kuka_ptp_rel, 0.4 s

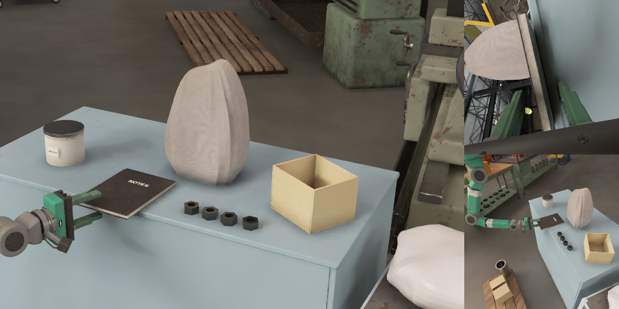R joints 116 36 -143 109 16 10 95, 433 86 926, 87 50 0, 0 1 -100, 46. Torso joints 252. Base. Camera 382 -1477 1737, 21 89 -40, 98 -22 3

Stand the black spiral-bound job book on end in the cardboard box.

PTP_REL {A1 0.21, A2 -2.32, A3 0.43, A4 -0.63, A5 -0.24, A6 -1.74, A7 -1.00}
GRIP(5.5)
